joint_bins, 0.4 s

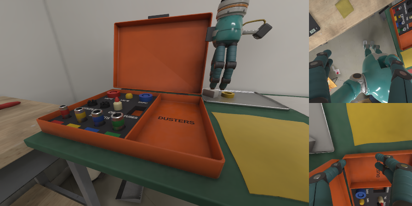R joints 52 120 -46 132 110 -74 -86, 278 -404 1017, 1 -1 -100, -48 88 -1, 67, tips 0 -42 146, 12 42 147, -12 42 147. L joints -6 147 56 84 -32 113 -48, 289 234 1353, 0 0 -100, 0 -100 0, 126, tips 0 75 145, 12 -74 147, -12 -74 147. Torso joints 482. Base. Head -43 23. Camera 176 -63 1074, 67 -63 -39, -68 -73 0

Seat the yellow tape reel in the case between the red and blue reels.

131 174 79 113 147 155 55 136 128 128 128 128 128 128 128 128 128 128 128 128 128 128 128 128 255 128 128 128 128 128 128 128 128 128 128 128 128 128 128 128
